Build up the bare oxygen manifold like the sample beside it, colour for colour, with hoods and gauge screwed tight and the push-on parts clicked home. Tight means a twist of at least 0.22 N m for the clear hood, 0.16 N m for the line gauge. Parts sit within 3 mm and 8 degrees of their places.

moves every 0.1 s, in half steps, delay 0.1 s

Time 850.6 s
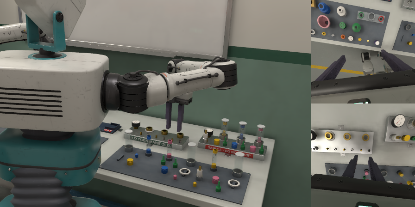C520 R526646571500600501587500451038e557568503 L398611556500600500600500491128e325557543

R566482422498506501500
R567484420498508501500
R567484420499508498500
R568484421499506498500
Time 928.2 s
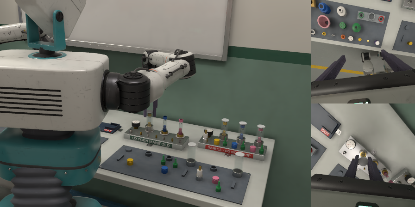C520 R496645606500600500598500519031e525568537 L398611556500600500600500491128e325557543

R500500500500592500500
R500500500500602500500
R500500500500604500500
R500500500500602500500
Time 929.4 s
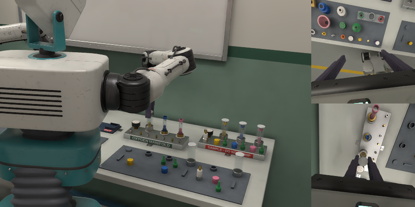C520 R496645606500600500459500409031e524565537 L398611556500600500600500491128e326557543

R499500498498602501500e496490500
R499500498500602500500
R499500498500602500500
R499500498498602501500
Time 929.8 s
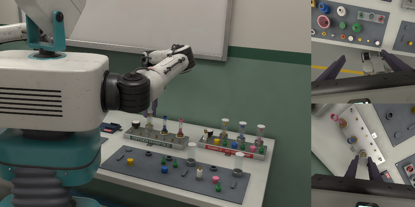C520 R496645606500600500404500473031e524563537 L398611556500600500600500491128e325557543

R499500498498602501500
R499500498500602500500
R499500498501602502500
R499500498501604502500e496486502
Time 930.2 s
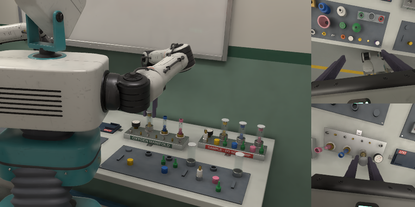C520 R496645606500600500412500548031e523562538 L398611556500600500600500491128e326557543

R499500498500604500500
R499500498500602500500
R499500498500602500500
R499500498500602500500
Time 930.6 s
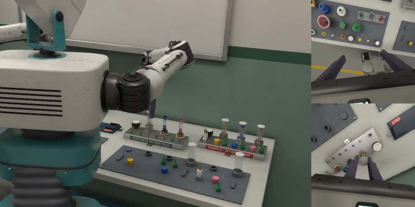C520 R496645606500600500472500596031e522560538 L398611556500600500600500491128e325557543

R499500498500602500500
R497500499500602500500
R497500499500602500500
R499500498500602500500
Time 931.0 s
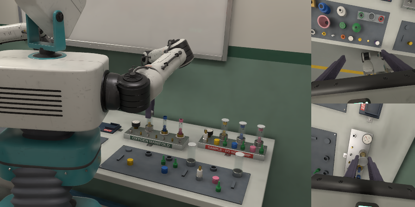C520 R496645606500600500539500592031e521558538 L398611556500600500600500491128e325557543

R499500498500580500500
R499500498500538500500
hold
hold
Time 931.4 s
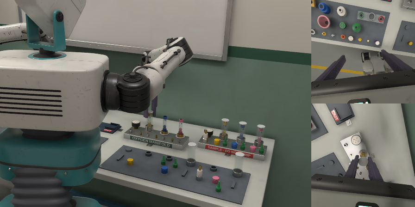C520 R496645606500600500582500558031e520557538 L398611556500600500600500491128e325557543

R498500501500500500510
hold
hold
hold
R500500500500492500500
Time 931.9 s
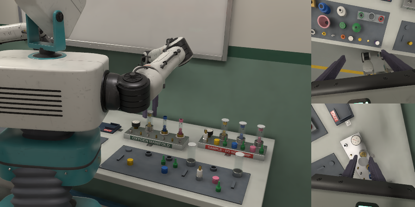C520 R496645606500600500582500557041e520557538 L398611556500600500600500491128e325557543

R502500499500452500500e501496497
R502500499500412500500
R500500500500394500500
R500500500500392500500
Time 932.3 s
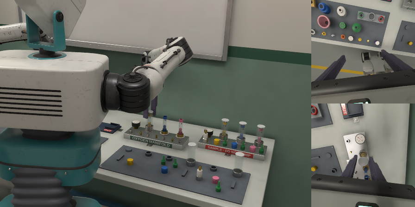C520 R496645606500600500557500582041e520557538 L398611556500600500600500491128e325557543

R500500500500392500500
R500500500500390500500
R501500502501390502500
R500500500501390502500
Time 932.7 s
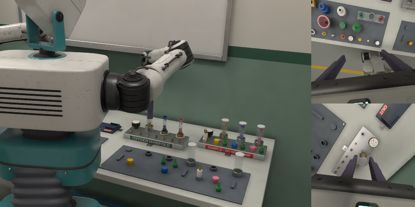C520 R496645606500600500478500598041e522560538 L398611556500600500600500491128e325557543

R500500500500390500500
R500500500502390499500
R500500500502392499500
R502500499500392500500e502502499
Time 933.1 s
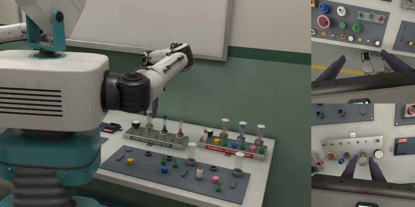C520 R496645606500600500413500549041e523562538 L398611556500600500600500491128e325557543

R500500500500390500500
R500500500500390500500
R500502500500390500500
R500500500500392500500
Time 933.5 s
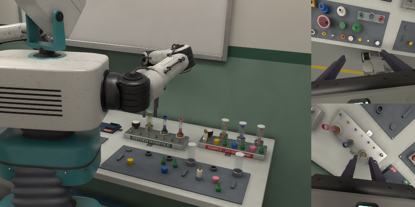C520 R496645606500600500405500468041e524563537 L398611556500600500600500491128e325557543

R500500500500392500500
R500500500500390500500
R500500500500390500500
R500500500500390500500e500502500
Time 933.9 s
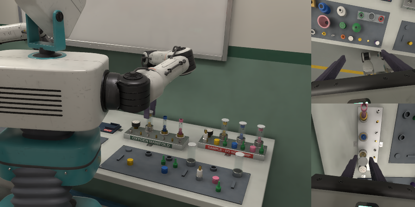C520 R496645606500600500460500408041e524566537 L398611556500600500600500491128e325557543

R500500500500390500500
R498498501500392500500
R500500500500392500500
R502500499500390500500
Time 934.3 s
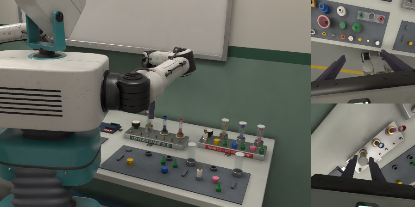C520 R496645606500600500541500409041e525566537 L398611556500600500600500491128e325557543

R502502499500390500500
R500500500500390500500
R500500500500392500500e498498501
R498500501500398500500
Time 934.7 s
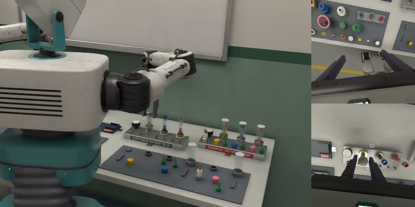C520 R496645606500600500598500480041e525568537 L398611556500600500600500491128e325557543

R499500503500436500500
R500500500500478500500
hold
R500500500500502500486
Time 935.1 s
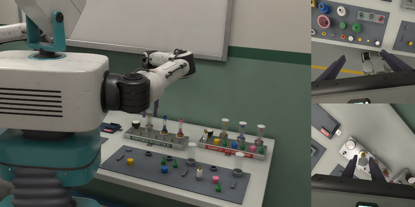C520 R496645606500600500598501518041e525568537 L398611556500600500600500491128e326557543

hold
R500500500500500500500
hold
hold
hold
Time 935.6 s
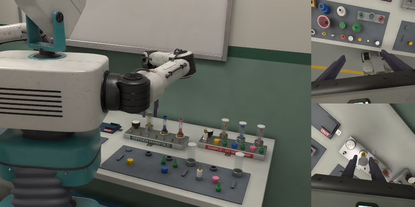C520 R496645606500600500598500518041e525568537 L398611556500600500600500491128e326557543

hold
hold
hold
hold
R500500500500508500500
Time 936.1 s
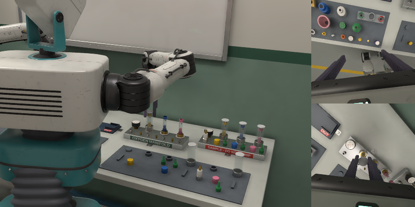C520 R496645606500600500598500518031e525568537 L398611556500600500600500491128e326557543

R500500500500546500494
R500500500500588500500
R500500500500606500500
R500500500500608500500
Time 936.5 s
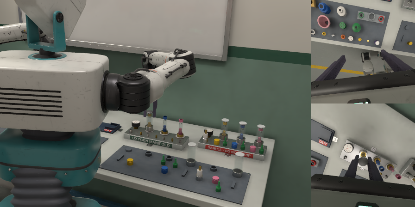C520 R496645606500600500599500483030e525568537 L398611556500600500600500491128e326557543

R500500500500610500500
R500500500500610500500e498492501
R500500500500610500500
R500500500500610500500
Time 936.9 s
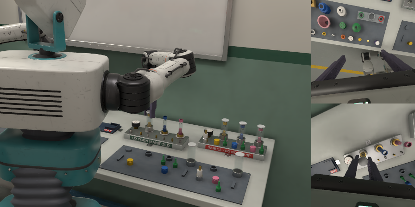C520 R496645606500600500554500416030e525567537 L398611556500600500600500491128e326557543

R500500500500610500500
R500500500500610500500e496492502
R499500498500610500500
R499500498500608500500
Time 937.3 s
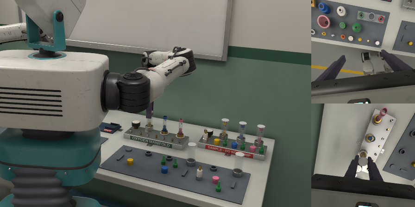C520 R496645606500600500464500407030e524565537 L398611556500600500600500491128e325557543

R499500498500608500500
R499500498500610500500e496492502
R499500498500610500500
R499500498501610502500
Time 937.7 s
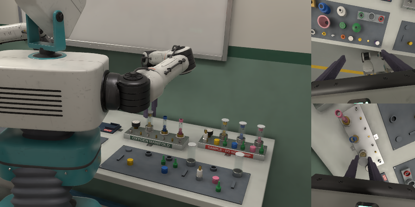C520 R496645606500600500411500455030e524564538 L398611556500600500600500491128e325557543

R499500498501610502500
R499500498500610500500e496488500
R499500498500610500500
R499500498501608502500
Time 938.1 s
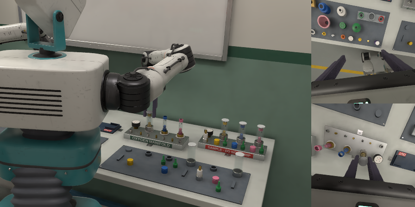C520 R496645606500600500407500536030e523562538 L398611556500600500600500491128e325557543

R499500498501608502500
R499500498501610502500
R497500499501610502500
R497500499501610502500e495488503
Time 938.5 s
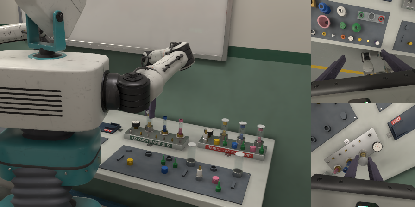C520 R496646606500600500474500597030e522561538 L398611556500600500600500491128e325557543

R497500499501610502500
R499500498500610500500
R499500498500608500500
R499500498500602500500
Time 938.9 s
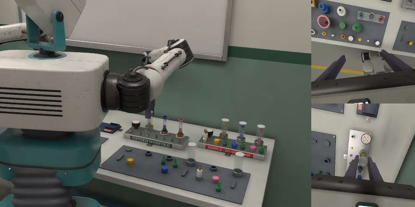C520 R496646606500600500545500589030e521559538 L398611556500600500600500491128e326557543

R499500498500564500500
hold
hold
hold
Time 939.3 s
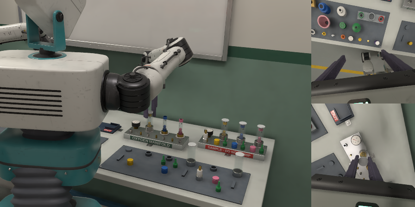C520 R496646606500600500582500557030e520557538 L398611556500600500600500491128e325557543

R498500501500500500510
hold
hold
R500500500
R502500499500474500500
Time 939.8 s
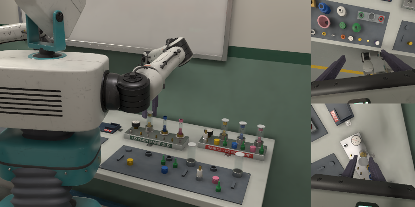C520 R496646606500600500582500557040e520558538 L398611556500600500600500491128e325557543

R502500499500430500500
R500500500500400500500
R500500500500392500500
R500500500500392500500e504504498
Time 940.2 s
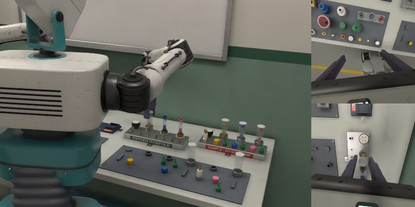C520 R496646606500600500530500596040e522560538 L398611556500600500600500491128e325557543

R500500500500390500500
R500500500500390500500
R500502500501390502500
R500500500501390502500
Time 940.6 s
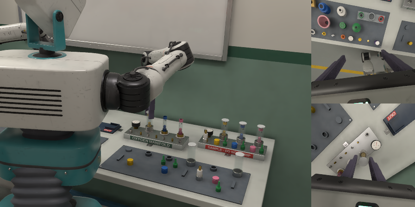C520 R496646606500600500449500586040e522561538 L398611556500600500600500491128e325557543

R500500500502392499500
R500500500502392499500
R500500500500390500500
R500500500500390500500e500502500
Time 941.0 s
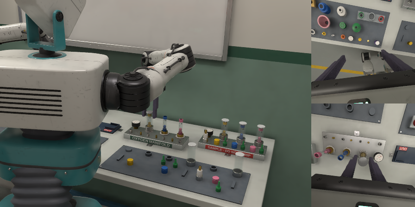C520 R496646606500600500402500520040e524563537 L398611556500600500600500491128e325557543

R501500502500390500500
R500498500500390500500
R500500500500392500500
R500502500500392500500
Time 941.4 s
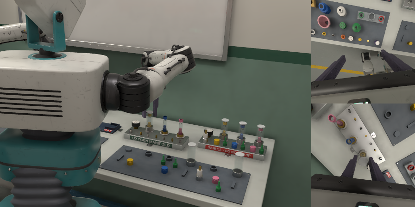C520 R496645606500600500414500449040e524564537 L398611556500600500600500491128e325557543

R500500500500390500500
R500500500500390500500
R500500500500390500500
R500500500500390500500e500500500
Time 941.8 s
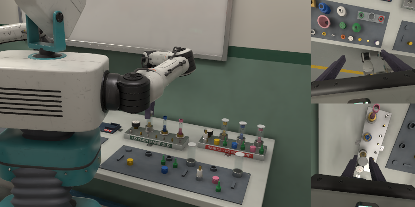C520 R496646606500600500480500402040e524566537 L398611556500600500600500491128e326557543

R500500500500392500500
R500500500500392500500
R500500500500390500500
R500500500500390500500
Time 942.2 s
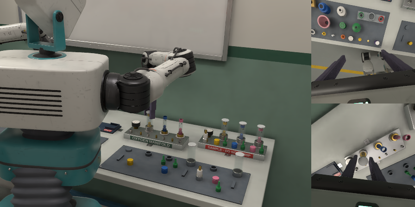C520 R496645606500600500567500426040e525567537 L398611556500600500600500491128e325557543

R502502499500392500500
R500500500500392500500
R500500500500390500500
R500500500500414500500
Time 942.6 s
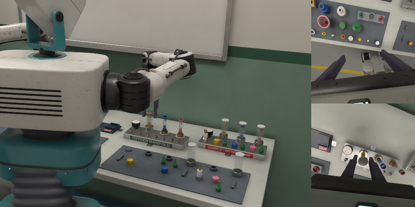C520 R496646606500600500599500490040e525568537 L398611556500600500600500491128e325557543

R500500500500460500500
R500500500
hold
R500500500500500500486
hold
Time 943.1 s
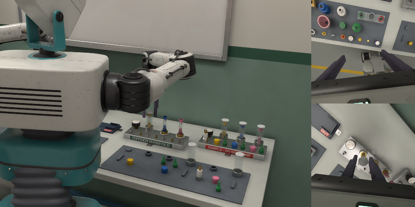C520 R496646606500600500598500518040e525569537 L398611556500600500600500491128e325557543

hold
hold
hold
hold
R500500500500524500494e498492501
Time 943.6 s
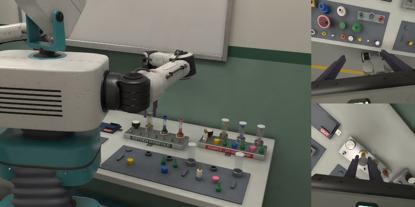C520 R496646606500600500598500518030e525569537 L398611556500600500600500491128e325557543

R500500500500568500500
R500500500500596500500
R500500500500604500500
R500500500500604500500
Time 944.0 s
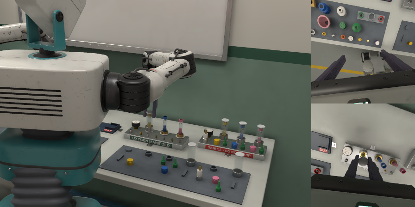C520 R496646606500600500594500465030e525568537 L398611556500600500600500491128e325557543

R500500500500604500500
R500500500500606500500
R500500500500606500500e496490502
R500500500500606500500
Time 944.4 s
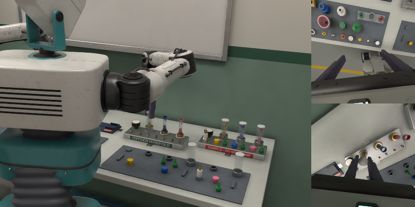C520 R496646606500600500540500409030e525567537 L398611556500600500600500491128e325557543

R500500500498606501500
R500500500498606501500
R500500500500606500500
R504500498500586500500
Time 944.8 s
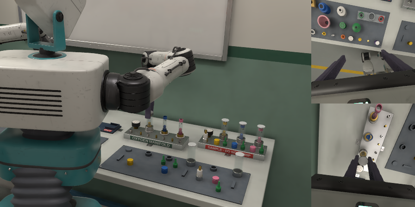C520 R496646606500600500455500411031e524566537 L398611556500600500600500491128e325557543

R499500498500544500505
R499500498500512500504
hold
hold
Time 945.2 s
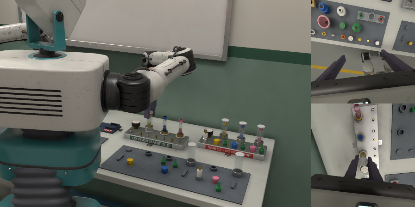C520 R496646606500600500439500420030e524565537 L398611556500600500600500491128e325557543

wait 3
R498500501500530500500
R498500501500558500500e495492503
R499500498498568501500
R500500500500564500500
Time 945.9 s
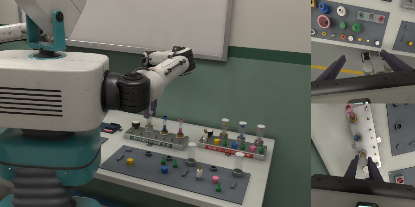C520 R496646606500600500425500434032e524565538 L398611556500600500600500491128e325557543

R499500498500540500500
R499500498500516500500
hold
hold
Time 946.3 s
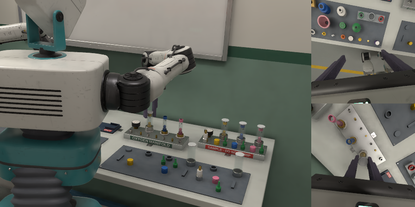C520 R496646606500600500409500459030e524564537 L398611556500600500600500491128e325557543

R500500500500502500510
hold
hold
hold
hold
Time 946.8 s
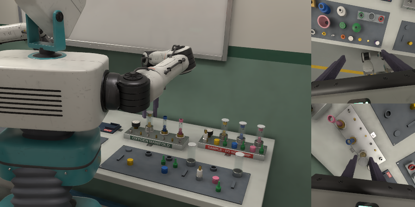C520 R496646606500600500408500460040e524564537 L398611556500600500600500491128e325557543

hold
R500500500500466500500
R500500500500432500500
R500500500500420500500
R500500500500420500500
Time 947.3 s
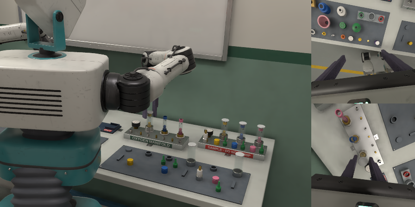C520 R496646606500600500421500438040e524565537 L398611556500600500600500491128e325557543

R500502500500420500500
R500496500500424500500
R500474500500450500500
R503454496500476500511
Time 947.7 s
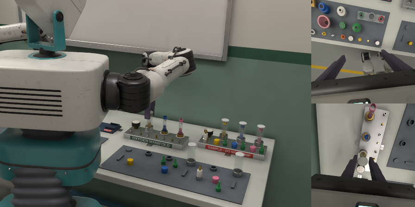C520 R496646606500600500470500404040e525566537 L398611556500600500600500491128e325557543

R509448487500480500500
R516454474500474500500e528472480
R528472457498470501500e544478467
R537490444498468501500e556486456
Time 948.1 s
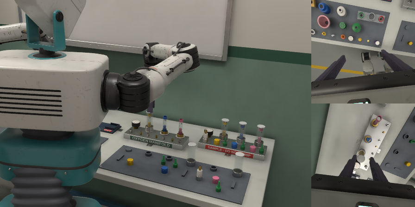C520 R498635603500600500490500400051e528561534 L398611556500600500600500491128e325557543

R540498437500466500500
R540502437500466500500
R539504438498466501500
R540504437497466499500
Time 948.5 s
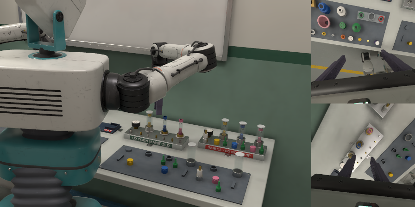C520 R508634588499600501519501402051e544559520 L398611556500600500600500491128e325557543

R540502437499466498500
R540504437500466500500
R540504437498466501500
R540504437497466499500
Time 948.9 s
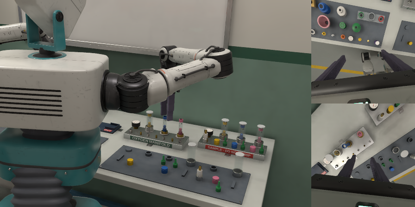C520 R517635574499600501545501410051e554561507 L398611556500600500600500491128e325557543

R540504437499464498500
R540504437498464501500
R541504439498466501500
R540504440499466498500
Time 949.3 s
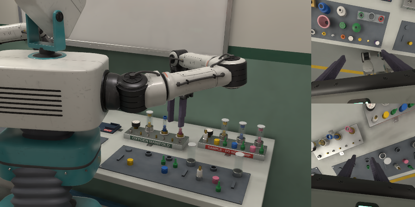C520 R526636561499600501567501426051e561565492 L398611556500600500600500491128e325557543

R539504438499466498500
R540504437497466499500
R538512441498468501500
R531520451500470500500
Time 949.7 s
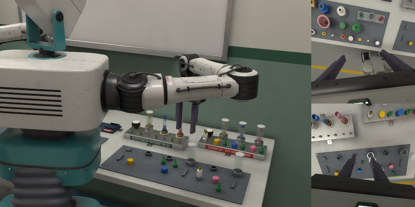C520 R535637547500600500584500446051e564570476 L398611556500600500600500491128e325557543

R520526468499478498500
R510526484497486499500
R504518496
R502506499500498500500
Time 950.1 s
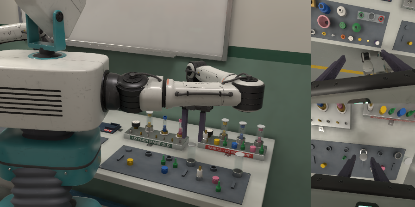C520 R538642541500600500591500459051e565572471 L398611556500600500600500491128e325557543

hold
hold
R500520500
R500538500
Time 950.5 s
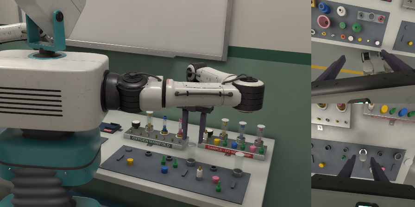C520 R539642541500600500591500459051e565572470 L398611556500600500600500491128e325557543

R500542500
R498536501
R500524500
R500510500
